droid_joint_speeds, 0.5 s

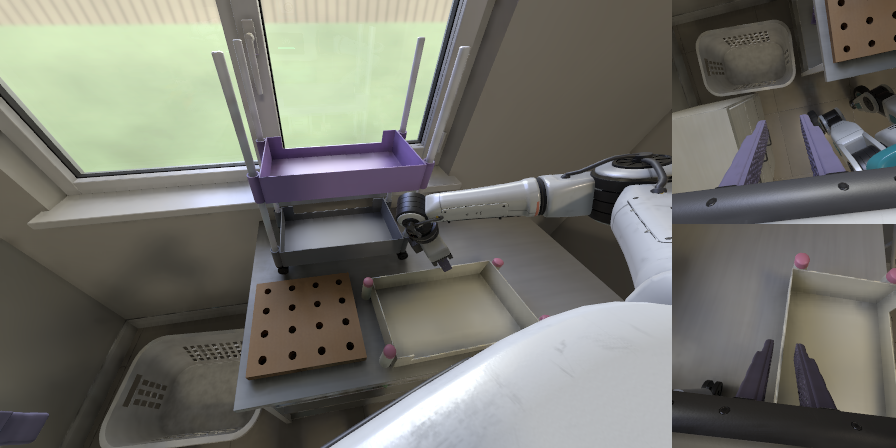R joints 80 64 -108 106 -119 97 -27, 364 -474 853, -15 -55 -82, -96 27 0, 28. L joints 123 76 -105 137 105 -93 41, 312 279 1052, 8 -3 -100, -34 -94 0, 44. Torso joints 400. Base. Head -25 44. Camera 144 -35 1373, 65 -31 -69, -42 -91 0

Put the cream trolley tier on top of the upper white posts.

[-0.22, -0.15, -0.06, -0.22, -0.12, -0.22, 0.07, 0.78, 0.00, 0.00, 0.00, 0.00, 0.00, 0.00, 0.00, 0.66, 0.000, 0.000, 0.000, 0.000, 0.00, 0.00]
